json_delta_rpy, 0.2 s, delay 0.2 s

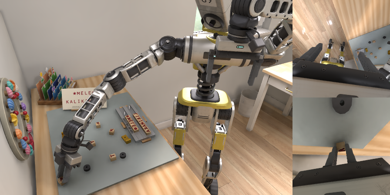R 553 -582 40, 38 -22 -90, 50 86 0, 25. L 442 -14 475, 0 0 -100, 0 -100 0, 110. Base. Camera 1026 -171 766, -83 -13 -54, -16 99 0

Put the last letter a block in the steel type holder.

{"right": {"position": {"x": -11.5, "y": 4.1, "z": 17.9}, "rotation": {"roll": -0.1, "pitch": 0.0, "yaw": 1.5}, "grip": 0.01}}
